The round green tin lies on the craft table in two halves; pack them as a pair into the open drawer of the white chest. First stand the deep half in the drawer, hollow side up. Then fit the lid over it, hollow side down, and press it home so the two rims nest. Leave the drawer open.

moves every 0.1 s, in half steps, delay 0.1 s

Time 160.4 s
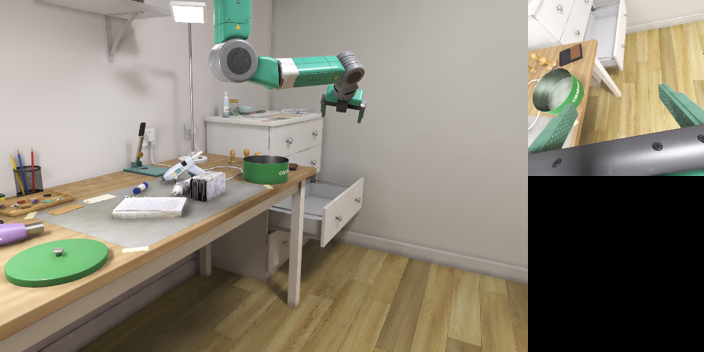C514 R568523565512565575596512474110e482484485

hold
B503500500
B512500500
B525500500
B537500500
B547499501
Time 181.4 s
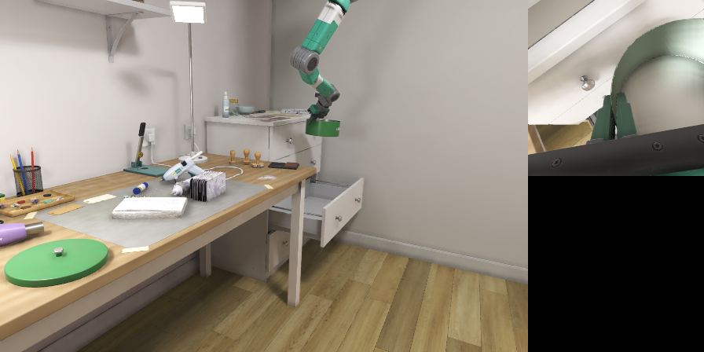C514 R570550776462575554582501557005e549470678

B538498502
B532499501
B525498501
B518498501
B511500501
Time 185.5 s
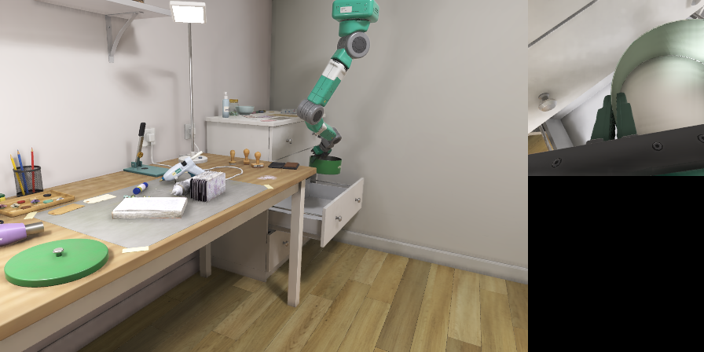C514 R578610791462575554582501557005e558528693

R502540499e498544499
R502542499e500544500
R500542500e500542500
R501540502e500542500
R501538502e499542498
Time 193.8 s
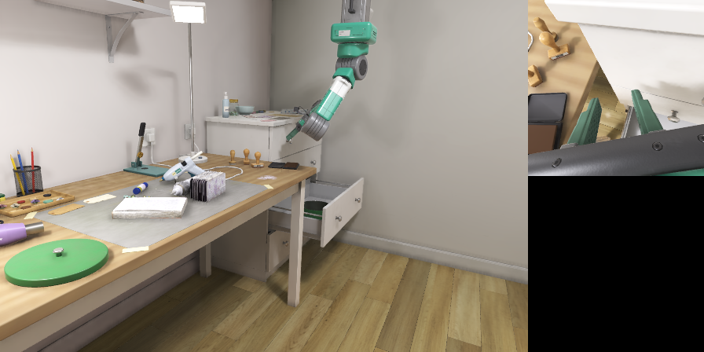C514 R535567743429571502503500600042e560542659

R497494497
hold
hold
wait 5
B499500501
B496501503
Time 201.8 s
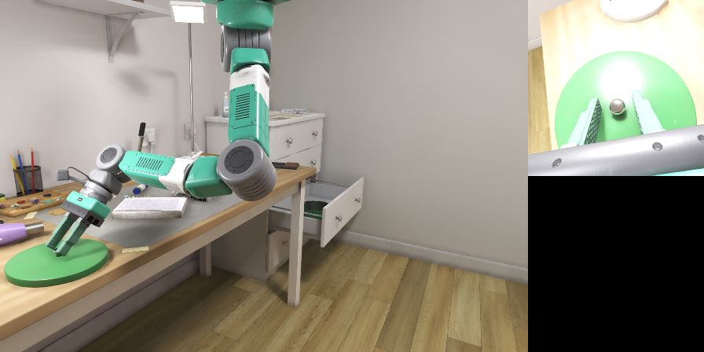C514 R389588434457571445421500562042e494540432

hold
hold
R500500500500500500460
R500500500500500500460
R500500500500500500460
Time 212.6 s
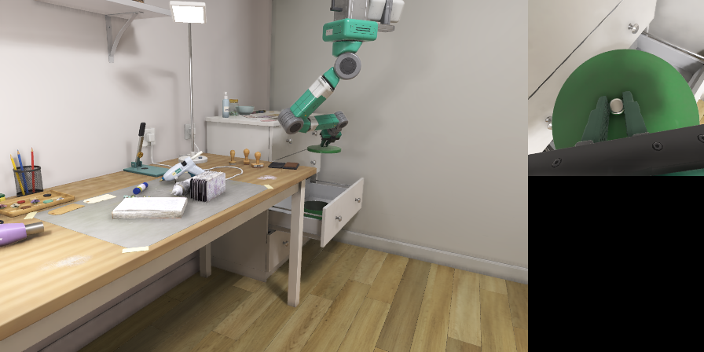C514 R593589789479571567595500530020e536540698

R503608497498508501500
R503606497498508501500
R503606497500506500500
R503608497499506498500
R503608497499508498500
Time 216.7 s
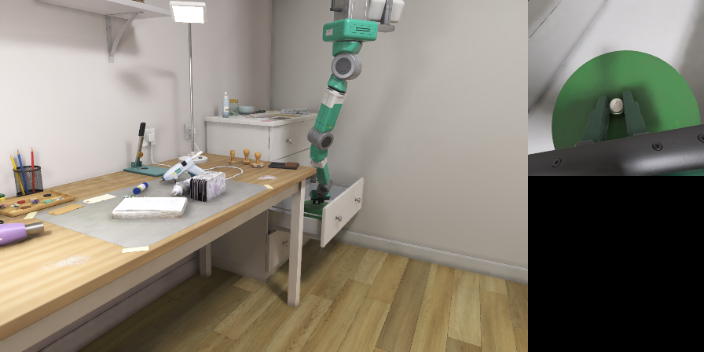C514 R587673790492569572599501511020e574560704

hold
hold
R500496500
R500490500
R500484500
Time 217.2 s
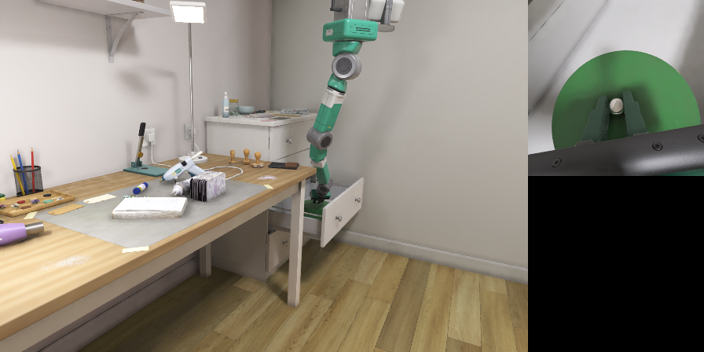C514 R587672790492569572599501511020e573560703

R500480500
R501480502
R499486502
R501492502
hold
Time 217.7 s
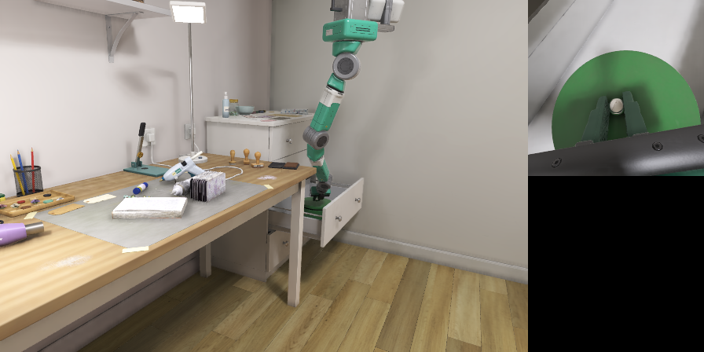C514 R587668790492569572599501511020e568559701

hold
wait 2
R500504500
R500508500
R500514500
R500516500
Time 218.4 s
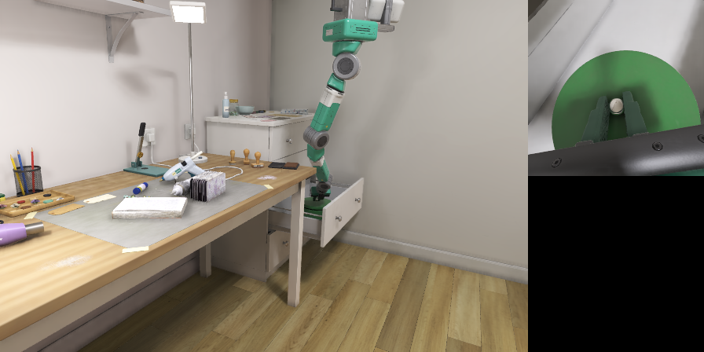C514 R587668790492569572599500511020e568559701

R500518500
R500516500
R499514498
R499512498
R499508498
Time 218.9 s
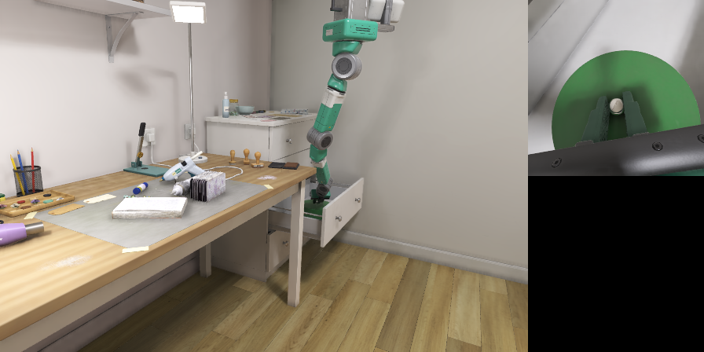C514 R587672790492569572599500511020e573560704

R500506500
R500506500
R500508500
hold
hold
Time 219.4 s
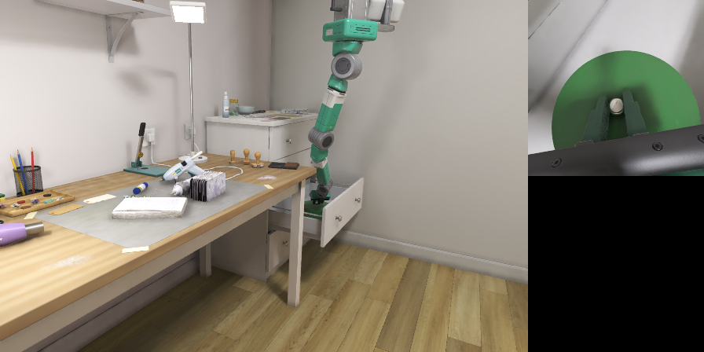C514 R587673790492569572599501511020e575560705

R501510496
hold
hold
R499510496498500499510
R499510496498500499507
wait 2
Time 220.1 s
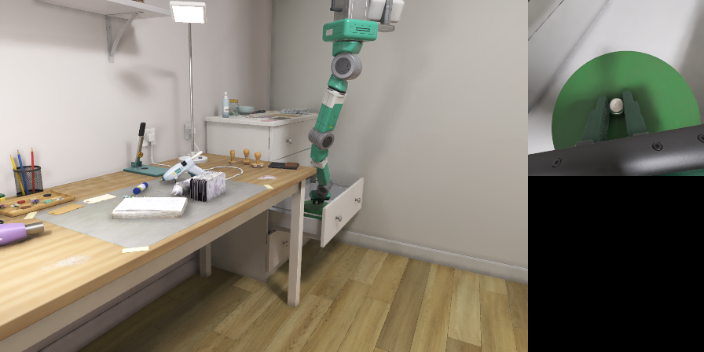C514 R587674790492569572599500511026e575560705

hold
hold
R500506494
R501500498
R502488499e491498484
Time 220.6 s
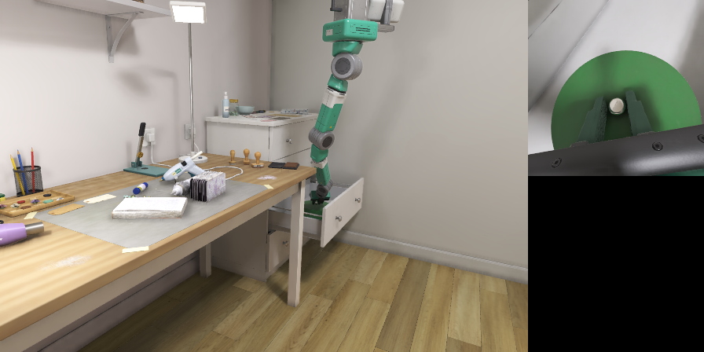C514 R587674790492569572599500511027e575560705

R501470502498500501500
R499452502498500501509
R499428498500500500500
R499408490
R503398480
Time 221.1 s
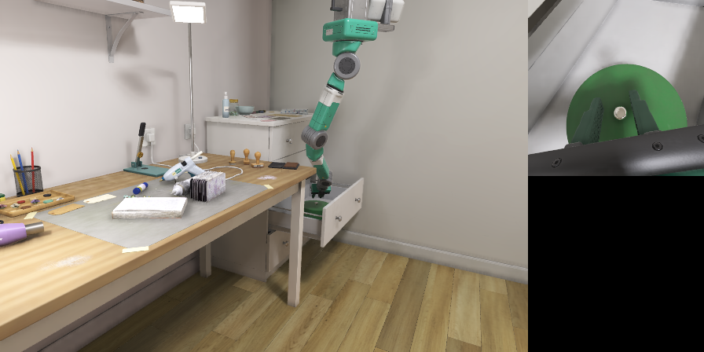C514 R587661790492569572599500511036e565558698

R504398478
R503416482
R502438487500500500500
R503466495
R500488500
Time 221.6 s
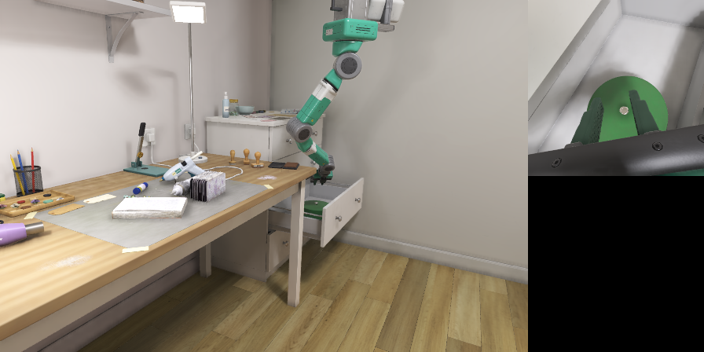C514 R588640785492570571599500511036e546549692

hold
hold
hold
hold
hold
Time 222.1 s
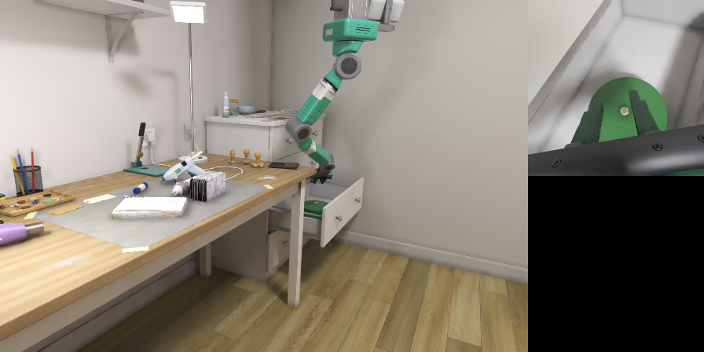C514 R587640786492569572599500511036e545548692

hold
hold
hold
hold
hold
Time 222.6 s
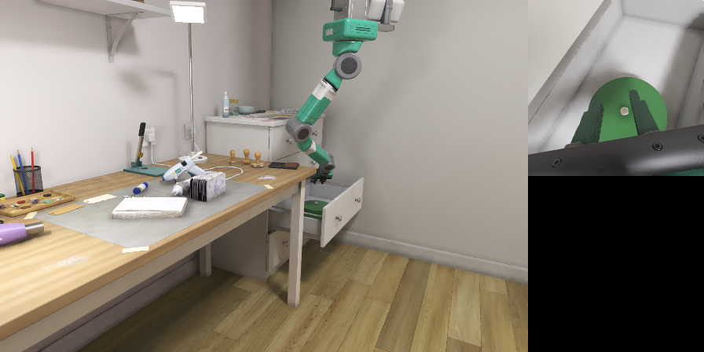C514 R587640786492569572599500511036e545548692

done
